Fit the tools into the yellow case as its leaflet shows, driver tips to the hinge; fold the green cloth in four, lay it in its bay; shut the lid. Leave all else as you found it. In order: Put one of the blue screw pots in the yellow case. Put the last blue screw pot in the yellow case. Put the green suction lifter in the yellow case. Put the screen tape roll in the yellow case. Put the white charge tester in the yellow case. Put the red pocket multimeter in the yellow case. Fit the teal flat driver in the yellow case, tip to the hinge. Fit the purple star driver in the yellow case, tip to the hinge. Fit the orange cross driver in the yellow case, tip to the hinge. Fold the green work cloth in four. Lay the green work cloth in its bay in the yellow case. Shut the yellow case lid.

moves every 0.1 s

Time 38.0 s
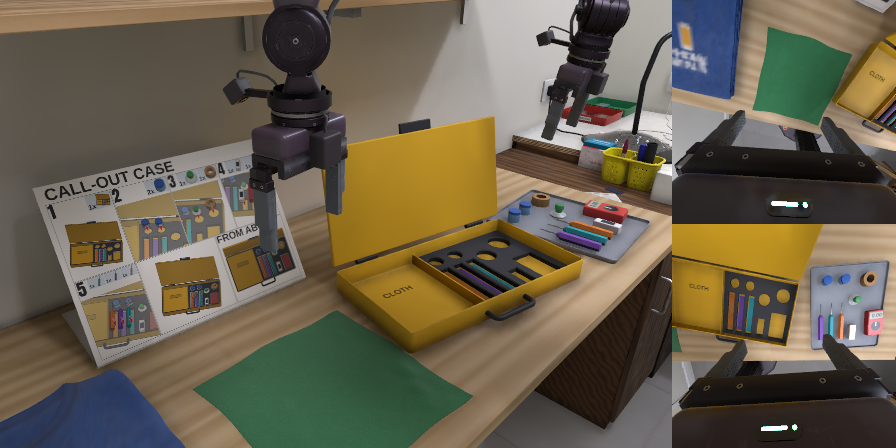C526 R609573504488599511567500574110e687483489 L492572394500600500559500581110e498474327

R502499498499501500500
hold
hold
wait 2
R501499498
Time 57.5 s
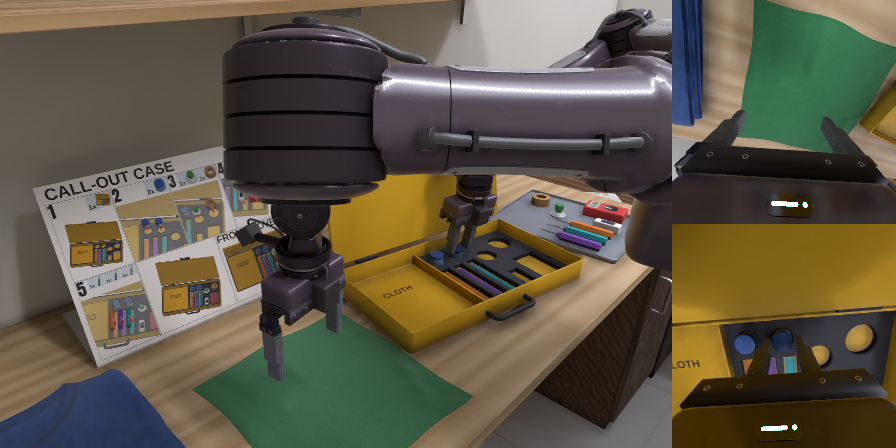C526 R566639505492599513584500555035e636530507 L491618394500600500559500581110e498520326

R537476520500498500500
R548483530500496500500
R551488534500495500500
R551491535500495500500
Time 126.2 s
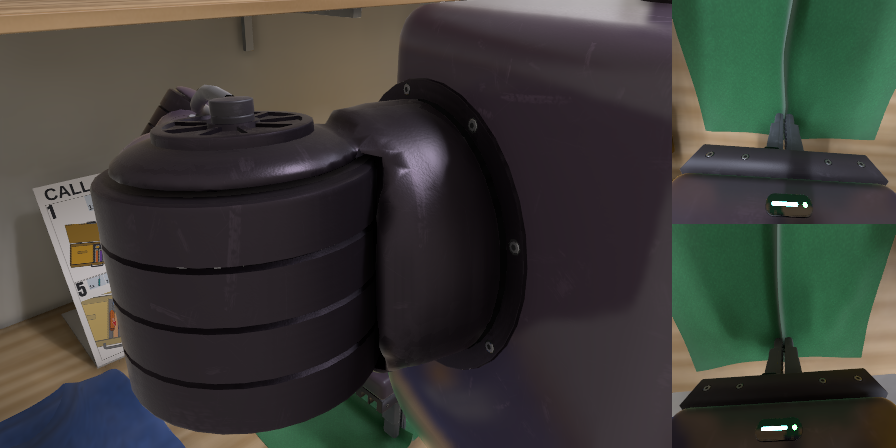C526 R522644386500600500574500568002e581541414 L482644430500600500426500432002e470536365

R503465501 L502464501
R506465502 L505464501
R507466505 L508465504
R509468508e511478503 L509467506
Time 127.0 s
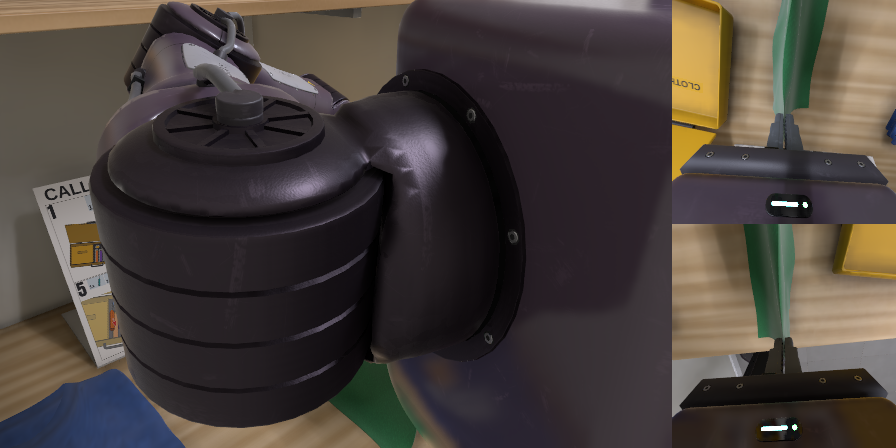C526 R528614393499600500574500567002e593520417 L488615436500600500426500432002e472520367

R512472509e512469495 L512473508
R509476508e512473495 L510476507
R505487504e507486497 L505486503
Re500496499
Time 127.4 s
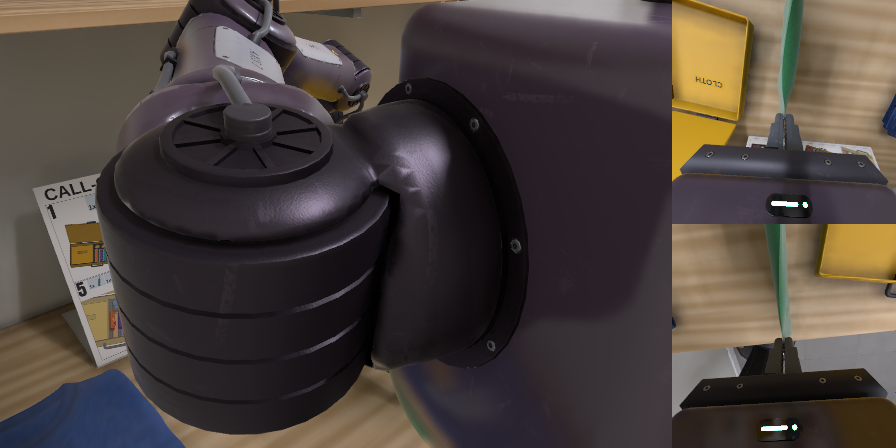C526 R533605396499600500574500567002e599509415 L493605440500600500426500432002e479516368

R499500499500500499500
hold
R500499498
L501499497
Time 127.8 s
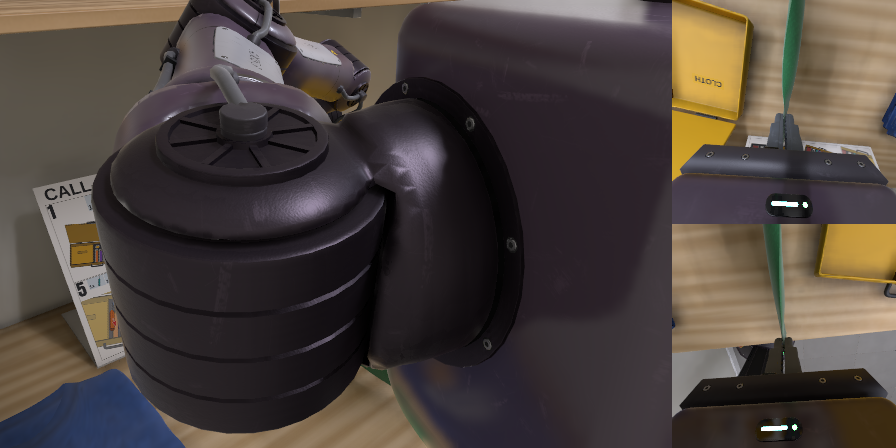C526 R532605396500600500574500567002e598508415 L493605440500600500426500432002e479516368

hold
L500499496
hold
hold
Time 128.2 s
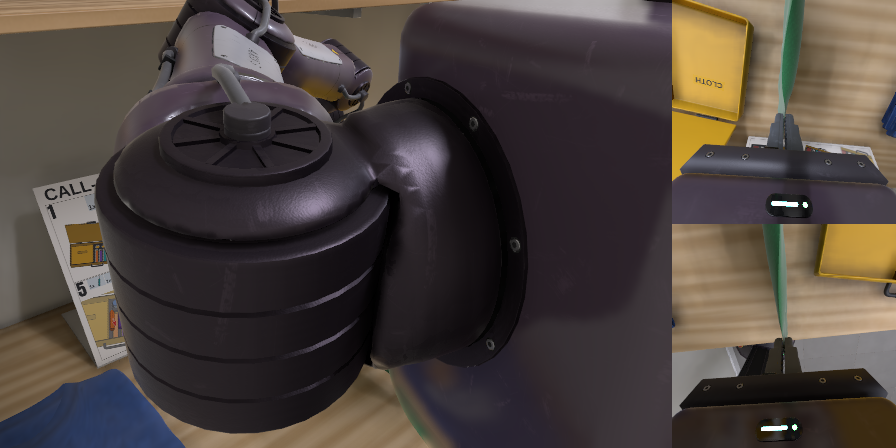C526 R533605396500600500574500567002e598508415 L493605440500600500426500432002e478516368

hold
hold
hold
hold
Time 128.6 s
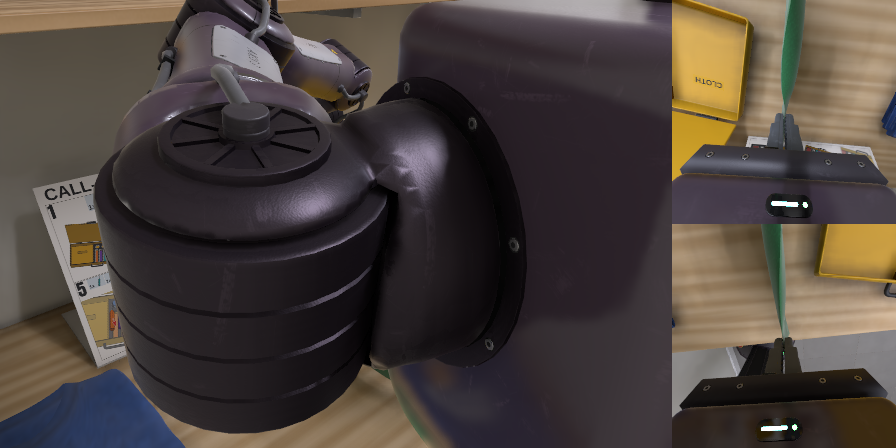C526 R533605396500600500574500567002e598508415 L493605440500600500426500432002e478516368

hold
hold
R493511493 L493510491
R486521486 L486521485
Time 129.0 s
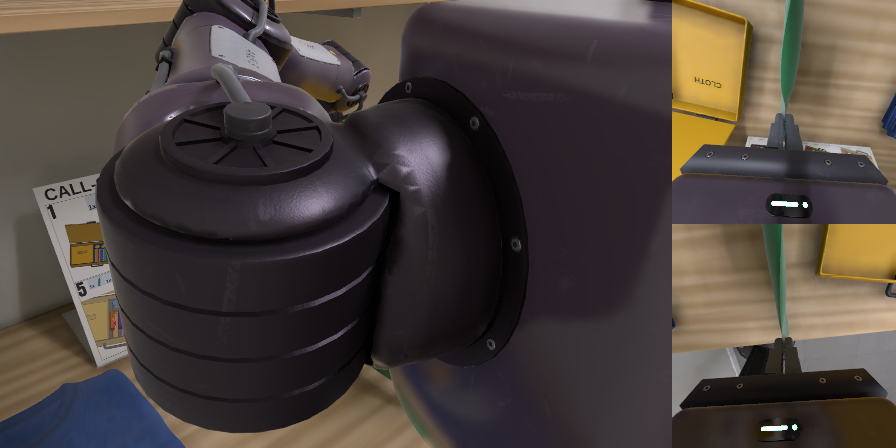C526 R532607395500600500574500567002e596510415 L492607439499600500426500432002e476517367

R481524483 L480524482
R478522481 L479522480
R479520479 L479521478
R479519479e470513497 L479519478
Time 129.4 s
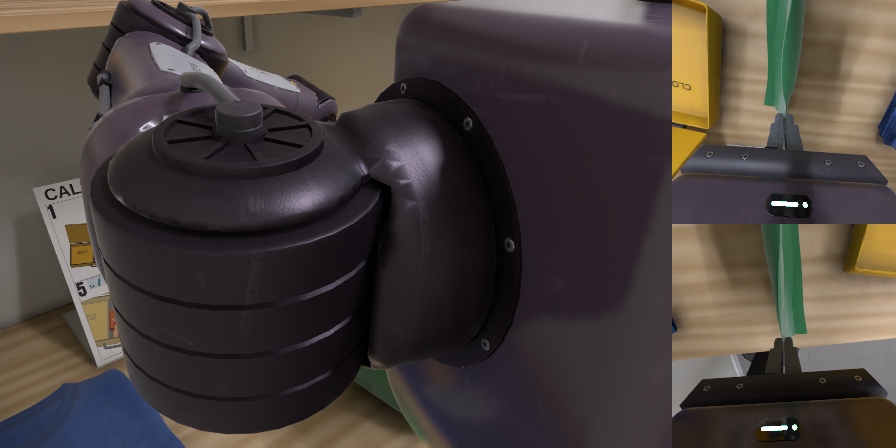C526 R523617387500600500574500568002e583517415 L483617431500600500426500432002e463520363

R479520479e468514494 L479519479
R479520480e470516493 L480520480
R480521481e472516492 L480522480
R481522482 L480522481
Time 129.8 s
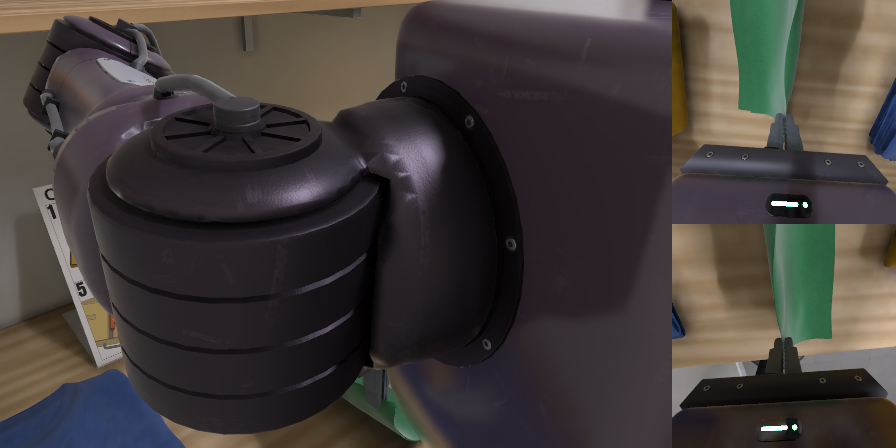C526 R513627379500600500574500567002e569523412 L474627422500600500426500432002e453523358

R481523481 L481523481
R481522481e480530489 L481522481
R482522481e482531488 L481522481
R482522482 L482522482
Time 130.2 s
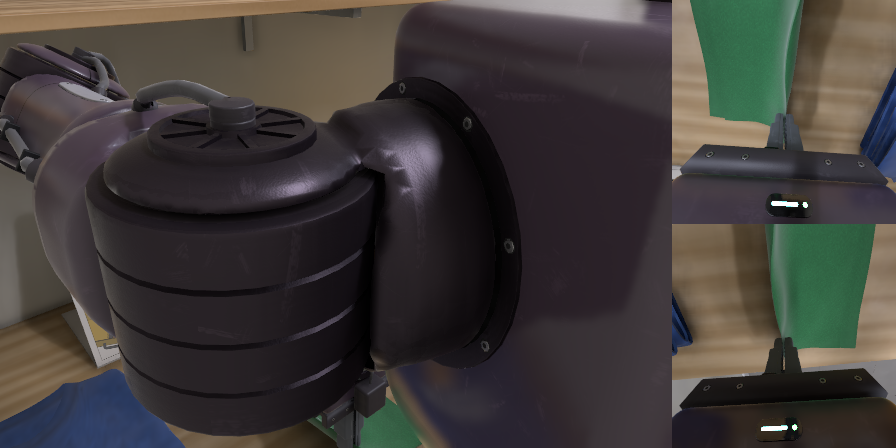C526 R505636371501600500574500567002e559535407 L466636415500600500426500432002e446527353

R483520484e484522486 L483520484
R486517487500500501521e490524488 L486517486500500500522
R493510492e495515493 L493509492
Re499505498
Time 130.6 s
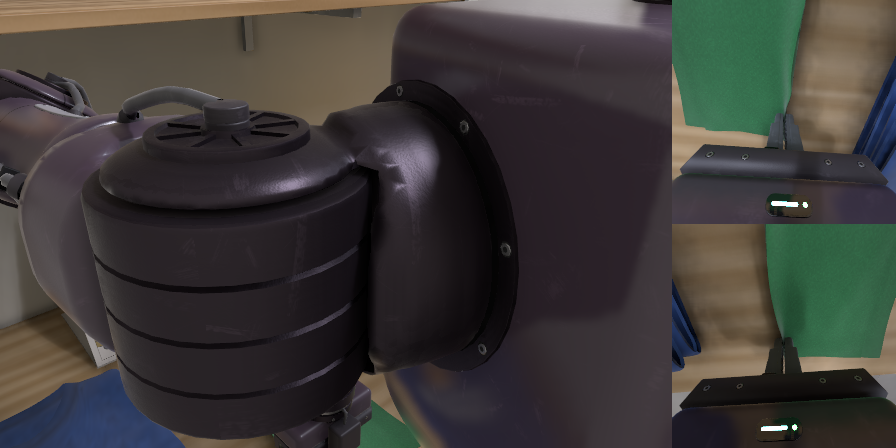C526 R498645365500600500574500568002e553543401 L458645408500600500426500432002e442531350

hold
R502499500
hold
hold
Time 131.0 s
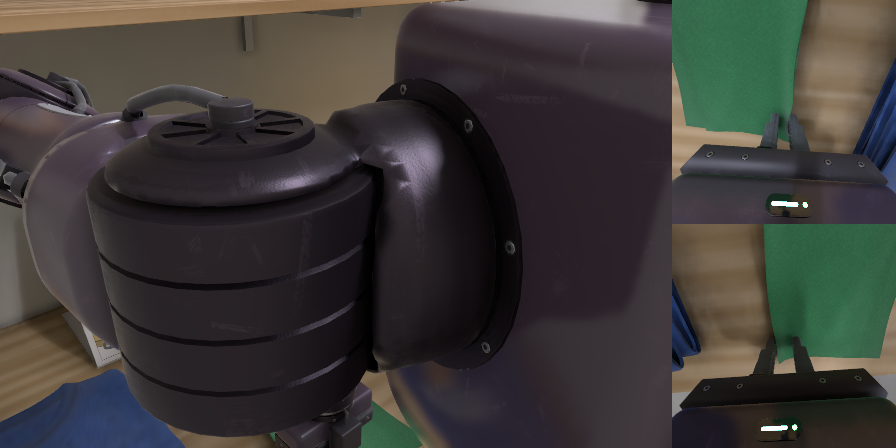C526 R498645365500600500574500568023e554544401 L459645408500600500426500432021e443531350

hold
R501496500 L501496498
R501482500500499500500 L499481496500499500500
R501468502500496500500 L497467494500496500500
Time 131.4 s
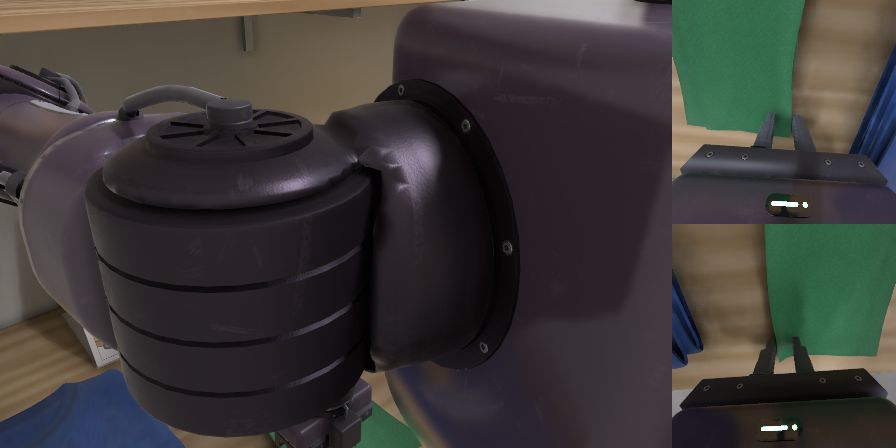C526 R498641365500600500573500568023e554542402 L458642407500600500427500432024e441528349

R508465514501486500500 L498464488500486500500
R515470527501476501517 L500470481499476499516
R516480535500472501500e525473517 L504480480499472499500
R514490537500471501500 L508490481499471499500
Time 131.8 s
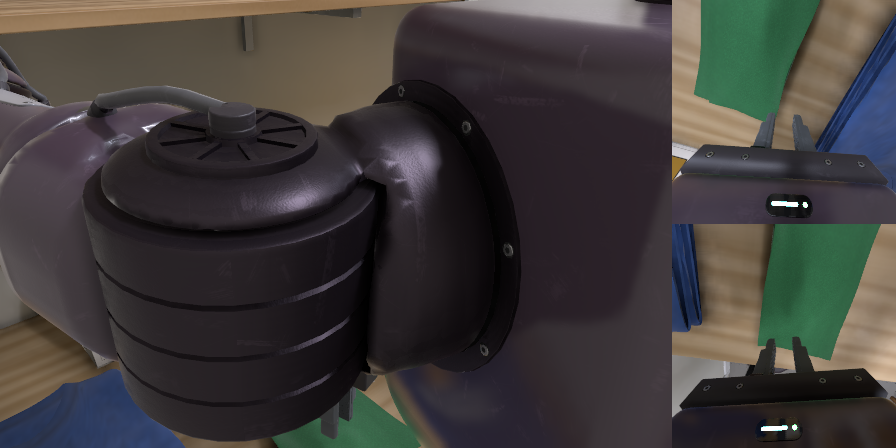C526 R503629376499600501549500587023e562531409 L458629400501600500451500413031e434523340

R510494536501471501500 L511494482499471499500
R507495534501471501500 L514495483499471499500
R505497531500471501500 L517497484500471499500
R503500529500471501500e507488502 L518500486500472499500e497505496
